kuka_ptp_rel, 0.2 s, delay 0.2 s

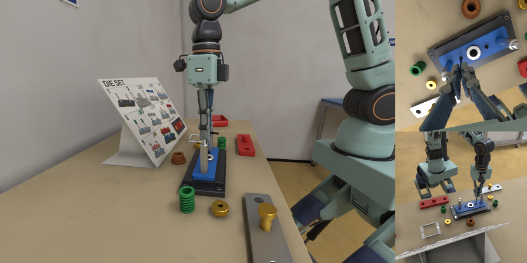R joints 13 20 22 94 -8 67 35, 513 34 130, 0 0 -100, -41 -91 0, 4. Torso joints 253. Base. Camera 565 467 272, -7 -95 -30, -100 7 -1

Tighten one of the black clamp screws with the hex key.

PTP_REL {A1 -3.62, A2 -0.57, A3 -4.71, A4 0.32, A5 1.96, A6 -0.47, A7 23.62}
GRIP(0.0)
